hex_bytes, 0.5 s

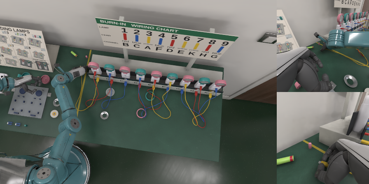R -367 1361 508, -9 81 59, 99 0 15, 1, tips 19 34 105, 19 58 106, 6 44 71. L -579 1257 335, 51 79 -35, -56 0 -83, 12, tips 17 -28 106, 17 -66 108, 6 -44 74. Base. Camera 1357, 1 97 24, 100 -1 0

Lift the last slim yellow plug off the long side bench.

8EF7FF6C27EC80B810FFF8008008007F880480C8018027C7800800800800800800E19800800800800800800800800800800800800
